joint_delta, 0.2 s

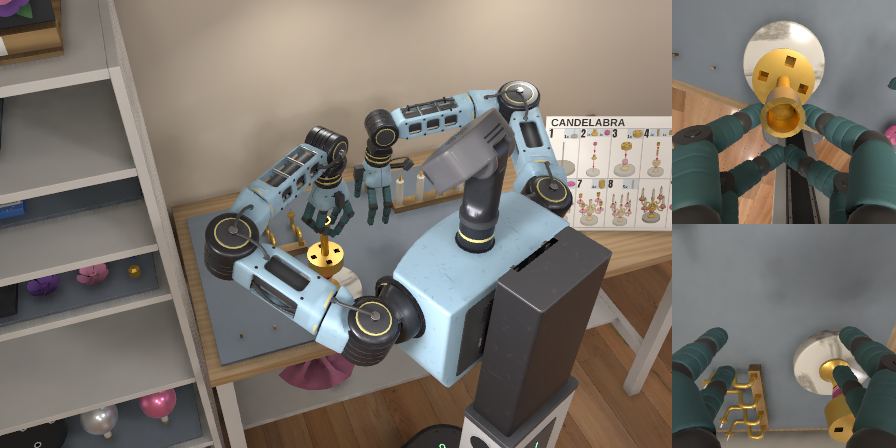R joints 106 45 -104 107 100 -79 -95, 461 -139 179, 4 9 -100, -91 42 0, 88, tips 19 -52 131, 19 52 132, -19 51 131, -19 -52 132. L joints 108 26 -91 104 -73 93 -15, 405 38 253, 0 0 -100, -6 -100 0, 23, tips 18 19 129, 19 -20 130, -19 -5 126, -19 5 125. Torso joints 644. Base. Camera -455 731 1285, 57 -47 -68, -66 -76 -3

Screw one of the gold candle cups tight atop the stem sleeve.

R500500500498501499498501t500500500i500501500m500500500r500500500 L480516520501484519150485t500476489i500538478m500521486r500479486 T499 B500500500
